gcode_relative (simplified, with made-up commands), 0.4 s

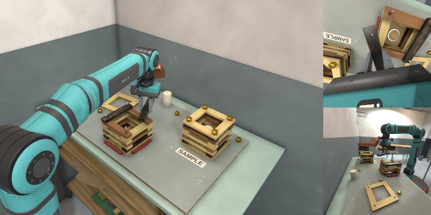R 594 219 194, 0 0 -100, -55 83 0, 28. Base. Camera 43 -439 789, 58 59 -57, 73 -69 2

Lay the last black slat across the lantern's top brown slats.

G91 G1 X-31.5 Y3.1 Z5.6 A0.0 B-0.1 C-15.9 S22.6
